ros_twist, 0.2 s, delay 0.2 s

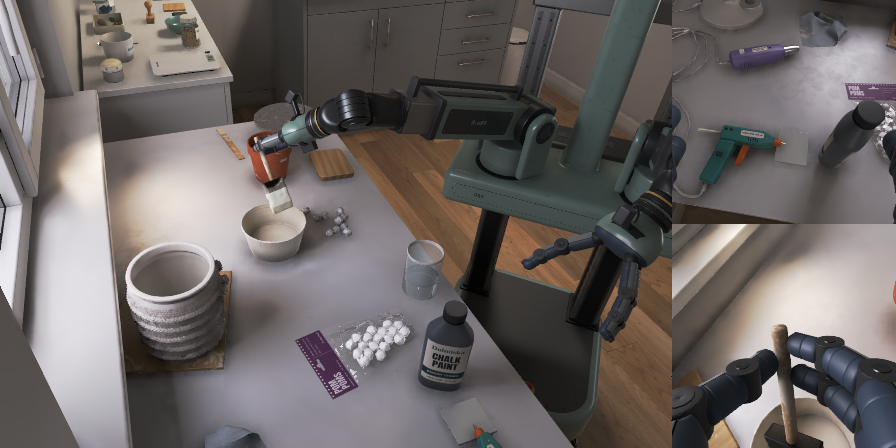R 418 -648 242, 0 -83 -55, -95 17 -25, 5, tips 0 -12 145, 12 10 147, -12 11 146. L 655 -5 297, 60 -48 -64, -62 -79 0, 126, tips 0 75 145, 12 -74 147, -12 -74 147. Camera 1303 -96 853, -72 -30 -62, -41 91 3

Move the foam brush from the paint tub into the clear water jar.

right_twist: {linear: {x: 0.069, y: 0.220, z: 0.028}, angular: {x: -0.16, y: 0.37, z: 0.08}}
right_gripper: {position: 0.000}
right_thumb: {thumb_x: 0.000, thumb_y: 0.000, thumb_z: 0.000}
right_index: {index_x: 0.000, index_y: 0.000, index_z: 0.000}
right_middle: {middle_x: 0.000, middle_y: 0.000, middle_z: 0.000}
left_twist: {linear: {x: 0.000, y: 0.000, z: 0.000}, angular: {x: 0.00, y: 0.00, z: 0.00}}
left_gripper: {position: 0.126}
left_thumb: {thumb_x: 0.000, thumb_y: 0.000, thumb_z: 0.000}
left_index: {index_x: 0.000, index_y: 0.000, index_z: 0.000}
left_middle: {middle_x: 0.000, middle_y: 0.000, middle_z: 0.000}
